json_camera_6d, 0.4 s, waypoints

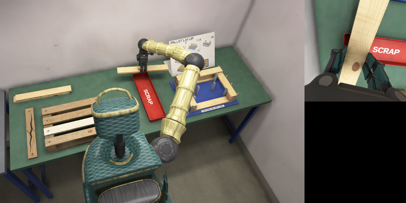R -74 -263 1928, -7 59 80, 17 80 -57, 54. Base. Camera 1568, 7 -58 -81
{"arm": {"position": [-0.074, -0.263, 1.928], "rotation": [0.983, -0.097, 0.154, 0.168, 0.802, -0.573], "gripper": 0.054}, "base": [0.000, 0.000, 0.000]}

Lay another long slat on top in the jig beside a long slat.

{"arm": {"position": [-0.076, -0.264, 1.927], "rotation": [0.984, -0.099, 0.151, 0.169, 0.802, -0.573], "gripper": 0.042}, "base": [0.000, 0.000, -0.217]}
